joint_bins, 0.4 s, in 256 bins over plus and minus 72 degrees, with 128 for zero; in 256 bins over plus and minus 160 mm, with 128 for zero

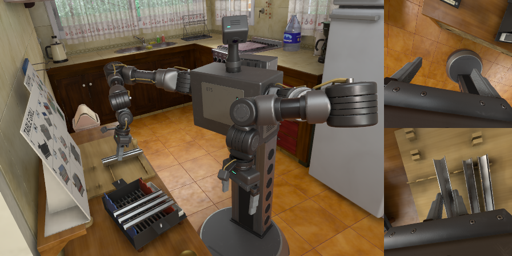R joints 109 64 -123 133 -72 -22 -5, 426 -415 91, 30 -10 -95, -34 -94 0, 23. L joints 122 45 -112 132 -73 14 -18, 421 278 205, 5 -4 -100, -23 -97 3, 110. Torso joints 683. Base. Camera 954 646 785, -62 -64 -45, -68 73 -8

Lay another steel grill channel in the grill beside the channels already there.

132 100 132 127 127 135 150 0 128 128 128 129 128 128 129 255 128 128 128 128
